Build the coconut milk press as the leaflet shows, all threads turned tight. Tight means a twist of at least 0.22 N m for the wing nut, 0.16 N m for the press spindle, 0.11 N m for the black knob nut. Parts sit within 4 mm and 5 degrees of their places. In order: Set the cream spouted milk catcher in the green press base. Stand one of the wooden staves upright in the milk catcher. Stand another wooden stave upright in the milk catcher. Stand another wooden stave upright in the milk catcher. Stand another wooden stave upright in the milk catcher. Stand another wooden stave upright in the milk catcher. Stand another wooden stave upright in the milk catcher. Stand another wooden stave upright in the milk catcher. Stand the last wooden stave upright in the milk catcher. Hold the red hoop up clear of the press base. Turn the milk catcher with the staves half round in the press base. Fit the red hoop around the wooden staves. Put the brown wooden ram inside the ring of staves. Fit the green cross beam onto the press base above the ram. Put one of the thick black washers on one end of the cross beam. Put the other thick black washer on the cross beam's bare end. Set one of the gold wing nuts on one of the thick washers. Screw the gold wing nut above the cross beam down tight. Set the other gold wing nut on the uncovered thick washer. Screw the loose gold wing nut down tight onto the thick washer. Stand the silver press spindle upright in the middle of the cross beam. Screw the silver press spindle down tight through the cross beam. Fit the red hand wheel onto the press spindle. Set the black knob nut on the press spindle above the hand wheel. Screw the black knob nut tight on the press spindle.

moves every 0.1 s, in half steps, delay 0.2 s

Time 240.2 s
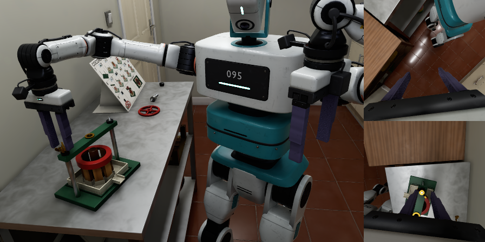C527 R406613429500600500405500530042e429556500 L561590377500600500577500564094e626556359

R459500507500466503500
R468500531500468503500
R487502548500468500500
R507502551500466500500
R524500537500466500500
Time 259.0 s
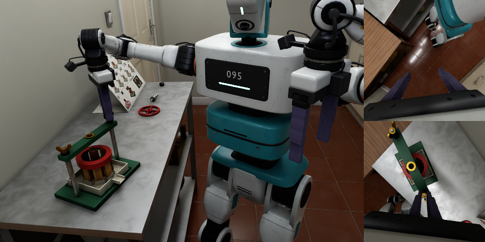C527 R432614477500600500468500595015e438571548 L560590377500600500577500564094e626556359

hold
R497498500
R491494505500486500500
R480488511500472500500
R463492514501466502500
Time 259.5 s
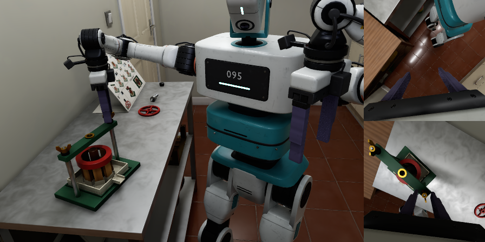C527 R431614477500600500484500599042e438571548 L561590377500600500577500564094e626556359

R454498516501466502500
R470500526500466500500
R493500539500466500500
R518502542501466502500
R539502533501466502500
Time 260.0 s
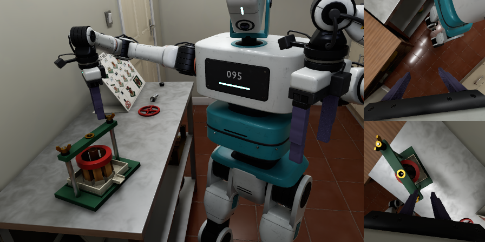C527 R423612482500600500454501589043e440573551 L560590377500600500577500564094e626556359

R546500512502466499500
R540500489502466499500
R521500463500466500500
R503500446499466498500
R480500442500466497500e472470456
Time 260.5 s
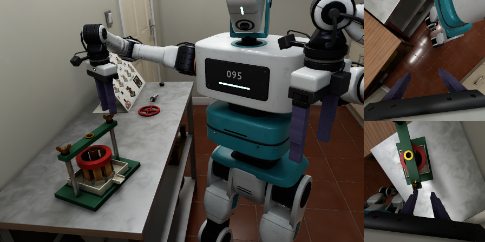C527 R432612486499600500428500569042e441574553 L560590377500600500577500564094e626556359

R459500448500466500500e476470457
R449500469498468501500
R453502496498468501500
R466500522498466501500
R484500541500466500500
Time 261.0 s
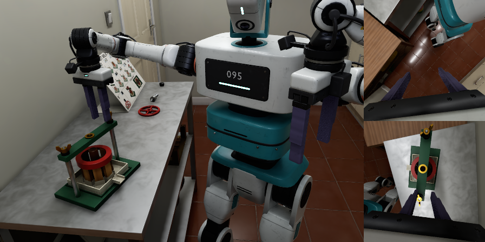C527 R424612474501600500409501542043e436569544 L561590377500600500577500564094e626556359

R505502547500468500500
R524502543501466502500
R537500521501466502500
R541500493500466500500
R537500466502466499500
